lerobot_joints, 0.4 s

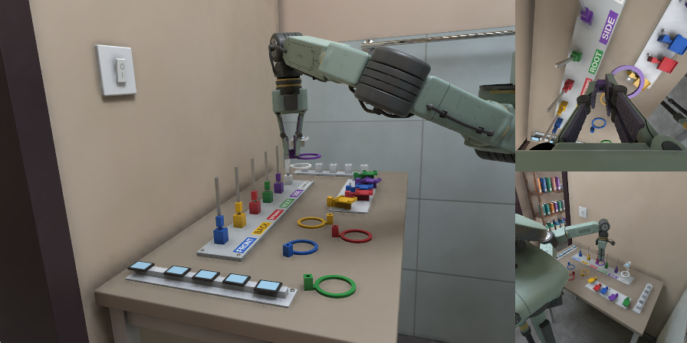R joints -57 109 74 98 68 103 18, 700 35 159, -1 0 -100, -90 -43 1, 13. Torso joints 610. Base. Camera 364 935 324, 42 -88 -22, -90 -42 -5
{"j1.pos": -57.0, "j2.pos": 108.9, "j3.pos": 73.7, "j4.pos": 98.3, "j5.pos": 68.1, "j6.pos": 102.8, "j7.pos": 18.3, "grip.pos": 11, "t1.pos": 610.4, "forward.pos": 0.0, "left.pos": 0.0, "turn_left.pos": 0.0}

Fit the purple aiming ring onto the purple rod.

{"j1.pos": -43.4, "j2.pos": 110.2, "j3.pos": 75.3, "j4.pos": 85.1, "j5.pos": 70.6, "j6.pos": 105.4, "j7.pos": 35.0, "grip.pos": 0, "t1.pos": 610.4, "forward.pos": 0.0, "left.pos": 0.0, "turn_left.pos": 0.0}
